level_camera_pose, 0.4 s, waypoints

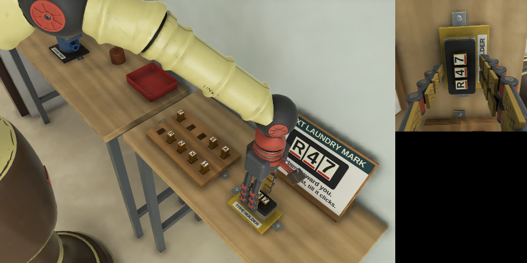R 150 737 459, 1 100 0, -76 1 -66, 56. Camera 801, 0 74 67, 100 0 0
R538684365501600500424501434056

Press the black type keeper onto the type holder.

R537669365516597483425500434080
